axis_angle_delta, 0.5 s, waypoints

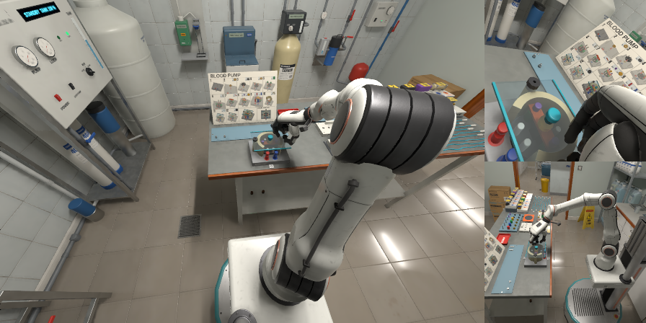R 605 -123 105, 4 3 -100, 82 57 5, 14, tips 24 42 155, 25 92 156, 9 62 105, -14 57 94, -30 55 85. Base. Camera 18 148 671, 63 -7 -77, -11 -99 0

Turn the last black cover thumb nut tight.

position: 0.8 -4.2 0.1; rotation: 0.96 0.27 -0.02 0.3; gripper: 1.4; thumb: 0.0 0.0 0.0; index: 0.0 0.0 0.1; middle: 0.0 0.0 0.0; ring: 0.0 0.0 0.0; little: 0.0 0.1 0.0
base: 0.0 0.0 0.0
